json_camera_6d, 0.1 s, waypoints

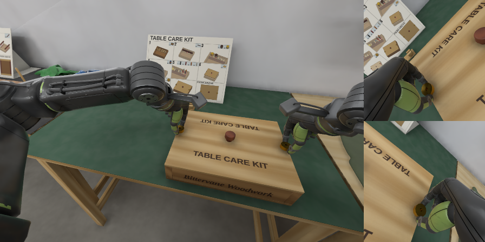R 300 67 439, 0 78 62, 23 -60 76, 10, tips 12 29 125, 16 64 125, 7 45 69, -10 42 62, -22 41 55. L -8 21 494, 0 78 63, -43 57 -70, 11, tips 14 -29 124, 15 -65 125, 7 -45 63, -10 -43 56, -22 -42 51. Base. Camera 416, 0 -78 -63
{"right": {"position": [0.300, 0.067, 0.439], "rotation": [-0.973, -0.139, 0.182, 0.229, -0.604, 0.764], "gripper": 0.010, "thumb": [0.012, 0.029, 0.125], "index": [0.016, 0.064, 0.125], "middle": [0.007, 0.045, 0.069], "ring": [-0.010, 0.042, 0.062], "little": [-0.022, 0.041, 0.055]}, "left": {"position": [-0.008, 0.021, 0.494], "rotation": [0.905, 0.267, -0.331, -0.426, 0.570, -0.702], "gripper": 0.011, "thumb": [0.014, -0.029, 0.124], "index": [0.015, -0.065, 0.125], "middle": [0.007, -0.045, 0.063], "ring": [-0.010, -0.043, 0.056], "little": [-0.022, -0.042, 0.051]}, "base": [0.000, 0.000, 0.000]}

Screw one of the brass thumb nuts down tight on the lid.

{"right": {"position": [0.298, 0.066, 0.439], "rotation": [-0.972, -0.143, 0.185, 0.233, -0.606, 0.761], "gripper": 0.018, "thumb": [0.012, 0.023, 0.125], "index": [0.018, 0.068, 0.125], "middle": [0.007, 0.045, 0.069], "ring": [-0.010, 0.042, 0.062], "little": [-0.022, 0.041, 0.054]}, "left": {"position": [-0.008, 0.022, 0.495], "rotation": [0.904, 0.267, -0.335, -0.428, 0.565, -0.705], "gripper": 0.000, "thumb": [0.015, -0.040, 0.121], "index": [0.017, -0.053, 0.122], "middle": [0.007, -0.045, 0.063], "ring": [-0.010, -0.043, 0.056], "little": [-0.021, -0.042, 0.051]}, "base": [0.001, 0.000, 0.000]}
